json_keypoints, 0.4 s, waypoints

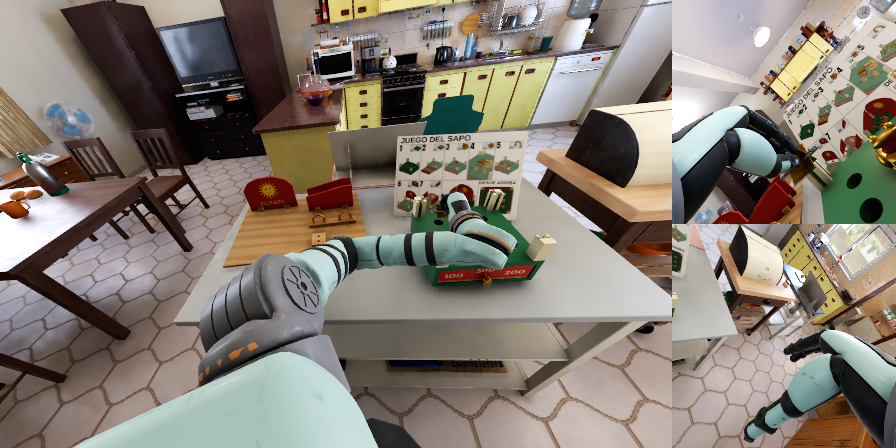R 445 -121 534, 0 0 -100, 100 0 0, 81, tips 13 -10 103, 18 89 104, 3 90 105. L 534 399 196, 31 62 -72, -33 -64 -69, 0, tips 13 -35 104, 18 -45 105, 4 -46 105. Base. Head 64 36. Camera 100 79 575, 27 73 -63, 89 -44 -12
{"right": {"points": [444.3, -120.4, 653.9, 394.3, -120.8, 533.7, 494.9, -120.8, 534.0], "thumb": [12.6, -10.3, 103.3], "index": [17.8, 89.0, 104.3], "middle": [3.4, 89.6, 105.3]}, "left": {"points": [496.9, 325.1, 282.6, 530.9, 393.0, 189.2, 537.5, 405.8, 203.1], "thumb": [13.0, -35.5, 104.0], "index": [18.3, -45.0, 104.9], "middle": [3.7, -45.9, 104.6]}, "base": [0.0, 0.0, 0.000], "head": [1.118, 0.632]}

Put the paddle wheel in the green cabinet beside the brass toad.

{"right": {"points": [444.1, -121.4, 654.0, 394.2, -121.7, 533.8, 494.8, -121.7, 534.1]}, "left": {"points": [534.4, 234.2, 254.3, 573.4, 312.7, 171.6, 579.1, 323.8, 187.3], "thumb": [13.9, -45.7, 100.3], "index": [17.3, -36.9, 101.5], "middle": [3.9, -41.2, 102.1]}, "head": [1.115, 0.632]}
